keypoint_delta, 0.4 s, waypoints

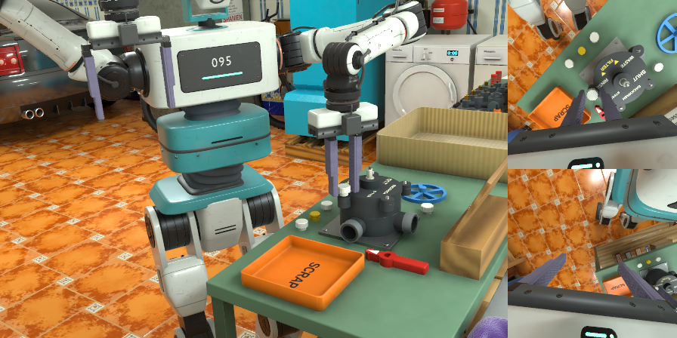R -247 221 1021, 0 100 0, 92 0 40, 128. L 153 414 1007, 0 100 0, 95 1 32, 35. Camera 528, -2 34 94, 100 7 0

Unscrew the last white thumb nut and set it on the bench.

R500500500500500500500500500 L499500500496500453508500547
